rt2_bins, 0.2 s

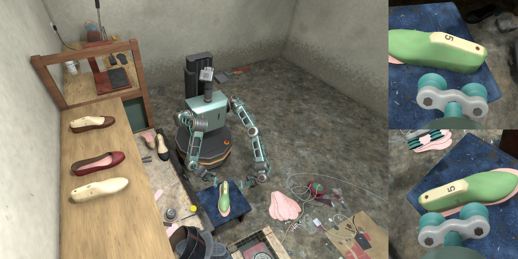R 578 -192 405, 35 56 -76, 82 -57 -4, 40. L 649 -31 358, -38 -66 -65, -86 51 -2, 40. Camera 1228 -645 1720, -65 29 -71, 41 91 -1

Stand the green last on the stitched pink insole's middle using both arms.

0 129 128 129 129 127 129 0 128 128 128 128 128 128 0
